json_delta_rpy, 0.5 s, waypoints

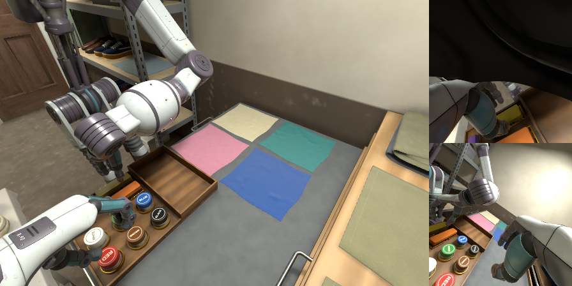R 530 -355 226, 2 34 -94, 6 94 34, 47, tips 22 24 153, 30 92 154, 6 92 154. L 268 -177 90, 0 -1 -100, 98 -17 0, 43, tips 21 -26 153, 30 -90 155, 5 -90 155. Base. Camera 804 -412 606, -39 66 -64, 87 50 -2

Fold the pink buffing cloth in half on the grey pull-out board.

{"right": {"position": {"x": 0.3, "y": 0.5, "z": 0.4}, "grip": 0.38, "thumb": {"thumb_x": -0.3, "thumb_y": 2.0, "thumb_z": 0.0}, "index": {"index_x": 0.5, "index_y": -1.5, "index_z": 0.0}, "middle": {"middle_x": 0.0, "middle_y": -1.6, "middle_z": 0.2}}, "left": {"position": {"x": 55.9, "y": 61.1, "z": 25.8}, "rotation": {"roll": 0.1, "pitch": 0.1, "yaw": 17.3}, "grip": 0.37, "thumb": {"thumb_x": 0.2, "thumb_y": 0.6, "thumb_z": 0.0}, "index": {"index_x": 0.0, "index_y": -0.4, "index_z": 0.0}, "middle": {"middle_x": 0.0, "middle_y": -0.4, "middle_z": 0.0}}, "base": {"forward": -0.1, "left": 0.0, "turn_left": 0.0}}
